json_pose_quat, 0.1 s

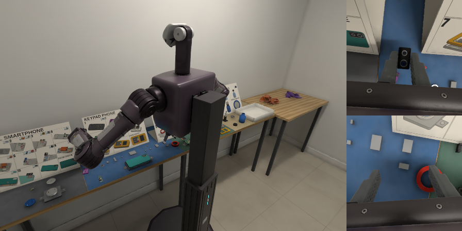R 305 -188 885, 41 0 -91, 1 -100 0, 75. L 549 323 864, 41 -9 -91, -24 -97 -1, 19. Base. Camera -496 679 1667, 59 -67 -45, -74 -67 2
{"right": {"position": [0.305, -0.188, 0.885], "rotation": [0.000, 0.978, 0.007, 0.208], "gripper": 0.075}, "left": {"position": [0.549, 0.323, 0.864], "rotation": [0.021, 0.970, -0.117, 0.213], "gripper": 0.019}, "base": [0.000, 0.000, 0.000]}

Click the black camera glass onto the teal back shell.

{"right": {"position": [0.305, -0.188, 0.886]}, "left": {"position": [0.503, 0.292, 0.864], "rotation": [-0.005, 0.977, 0.007, 0.214], "gripper": 0.017}}
